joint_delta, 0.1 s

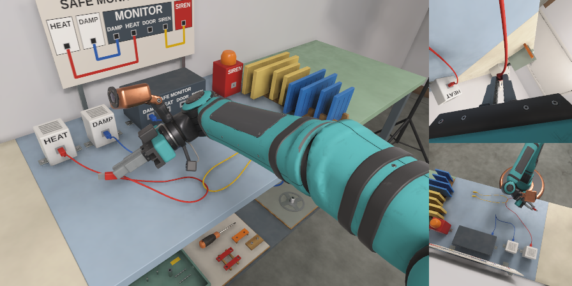R joints 29 -8 120 67 82 -92, 585 -62 130, 43 80 -41, -77 56 29, 12. Camera 166 212 579, 43 -66 -62, -82 -57 4

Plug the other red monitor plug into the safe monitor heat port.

R547512471545532607494
